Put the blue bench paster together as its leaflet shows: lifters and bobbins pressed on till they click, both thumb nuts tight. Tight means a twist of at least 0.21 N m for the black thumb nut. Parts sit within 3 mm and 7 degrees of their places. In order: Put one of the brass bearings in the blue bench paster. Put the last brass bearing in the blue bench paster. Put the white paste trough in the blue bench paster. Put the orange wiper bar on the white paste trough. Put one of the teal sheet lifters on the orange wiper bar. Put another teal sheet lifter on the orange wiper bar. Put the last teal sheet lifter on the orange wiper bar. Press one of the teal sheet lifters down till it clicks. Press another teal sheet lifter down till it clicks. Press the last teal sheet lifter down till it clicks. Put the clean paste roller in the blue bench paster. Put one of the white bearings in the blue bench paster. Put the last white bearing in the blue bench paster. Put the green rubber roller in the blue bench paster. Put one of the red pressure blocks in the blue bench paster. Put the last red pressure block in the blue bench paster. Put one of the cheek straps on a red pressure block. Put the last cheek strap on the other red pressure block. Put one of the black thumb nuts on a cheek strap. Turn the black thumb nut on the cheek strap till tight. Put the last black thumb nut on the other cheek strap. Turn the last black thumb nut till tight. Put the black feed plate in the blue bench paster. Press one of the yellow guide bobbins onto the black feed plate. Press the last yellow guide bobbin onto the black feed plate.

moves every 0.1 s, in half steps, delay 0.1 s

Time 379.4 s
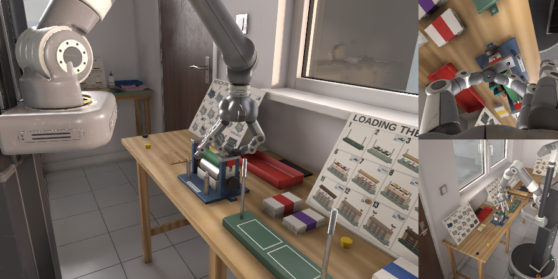C518 R520582458500600500400500504019t500478657i530611668m500521659r470609669e457437465

Ri500499501r500496502
Ri500496502r500494503
Ri500496502r500496502
Rt500507496i500498501m500489495r500501500
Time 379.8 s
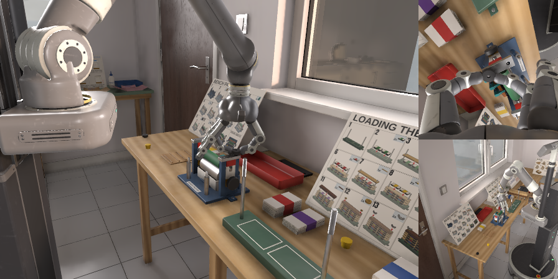C518 R520582458500600500400500505019t500478657i530607671m500521659r470605672e457437465

Rt500499500i500504498m500499500r500504498
Rt500498500i500504498m500501500r500503498
Rt500497500m500502500
Rt500497500m500503500
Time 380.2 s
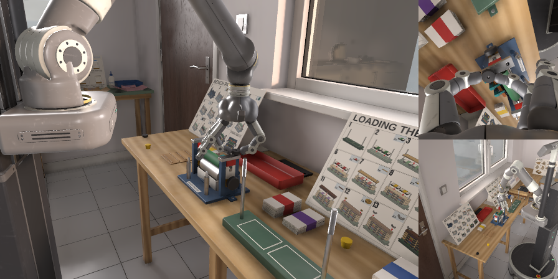C518 R520582458500600500400500505023t500476658i530607671m500522659r470607671e457437465

Rt500493500i500505496m500506500r500506496
Rt500494500i500510493m500507500r500511492
Ri500514490m500504500r500513490
R500500502i500512491r500511491
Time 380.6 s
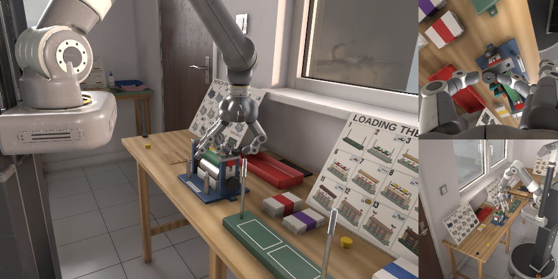C518 R520582457500600500400500505036t500470657i530616665m500529659r470616664e457437464

Rr500507494
Ri500505496m500500501r500504496
Ri500503497r500503498
hold
